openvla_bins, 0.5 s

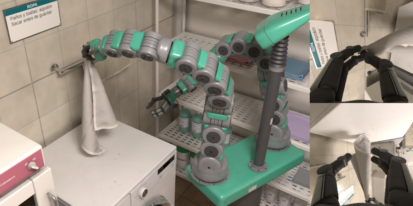R -18 35 1911, -81 58 -7, 41 47 -78, 46, tips 0 -32 145, 12 31 147, -12 31 147. L -292 -208 1580, -60 6 80, 33 93 18, 0, tips 0 5 144, 12 -8 147, -12 4 144. Camera 2051, 0 -85 -53

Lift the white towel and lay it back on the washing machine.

117 111 131 123 114 129 93 128 128 128 128 128 128 128 128 128 143 114 119 131 180 162 1 128 128 128 128 128 128 128 128 128
